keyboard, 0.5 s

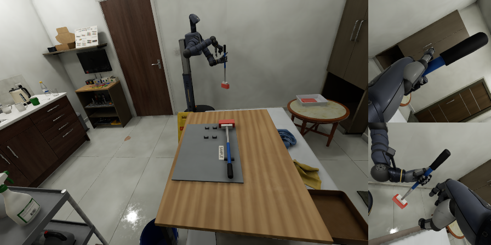R 351 408 2124, 7 99 8, 68 -10 72, 41, tips 15 8 124, 15 85 125, 7 43 74, -10 40 66, -21 39 60. L 477 469 2219, 53 -26 -81, -83 6 -56, 0, tips 65 -97 78, 22 -39 60, 5 -39 53, -12 -38 48, -28 -38 58. Base. Camera 1583, -7 51 86, 99 14 0

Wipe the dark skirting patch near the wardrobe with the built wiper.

B 100 0 -0.3
